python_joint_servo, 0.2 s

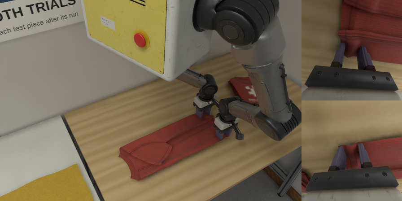R joints 19 24 -73 70 31 -56 -16, 328 -164 17, 0 0 -100, -94 33 -1, 33. L joints 20 -9 -50 38 12 -58 -66, 379 -25 17, 0 0 -100, -94 33 0, 34. Torso joints 667. Base. Camera -492 -436 998, 55 47 -70, 65 -76 0
right.servo_j([0.335, 0.425, -1.277, 1.218, 0.534, -0.980, -0.278])
right.gripper.move(0.033)
left.servo_j([0.352, -0.158, -0.877, 0.658, 0.202, -1.010, -1.143])
left.gripper.move(0.034)
torso.move(0.667)
base.move(0.000, 0.000, 0.000)

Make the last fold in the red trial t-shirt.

right.servo_j([0.329, 0.423, -1.278, 1.215, 0.536, -0.975, -0.278])
right.gripper.move(0.027)
left.servo_j([0.343, -0.151, -0.879, 0.669, 0.200, -1.015, -1.141])
left.gripper.move(0.026)
